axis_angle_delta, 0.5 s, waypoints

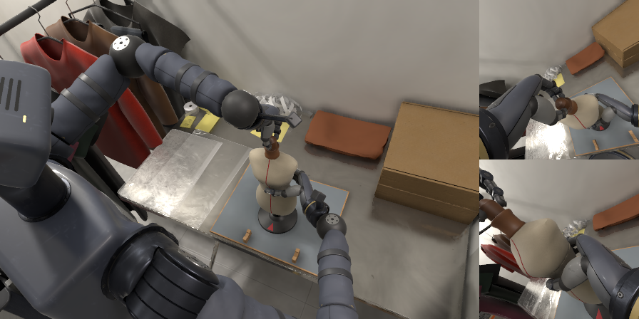R 494 -101 231, -19 97 -17, 98 19 1, 70, tips 15 4 124, 21 89 126, 4 88 125, -13 87 121, -28 106 101. L 497 -99 394, 0 0 -100, -96 -27 0, 20, tips 15 -30 124, 24 -65 125, 6 -64 125, -10 -40 63, -21 -39 57. Base. Camera 44 -444 1005, 45 47 -76, 59 -79 -14

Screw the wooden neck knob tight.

right position: -0.1 0.0 0.0; rotation: -0.27 0.92 0.29 0.1; gripper: 5.5; thumb: 0.1 1.9 -0.1; index: 0.0 -1.0 0.0; middle: 0.0 -0.6 0.0; ring: 0.0 -0.3 0.0; little: 0.0 0.0 0.0
left position: 0.0 0.0 -0.1; rotation: 0.00 0.00 -1.00 27.0; gripper: 0.5; thumb: 0.3 -2.7 -1.1; index: -0.2 1.4 -0.4; middle: -0.1 1.4 -0.6; ring: 0.0 0.0 -0.5; little: 0.0 0.0 -0.4
base: 0.0 0.0 0.0
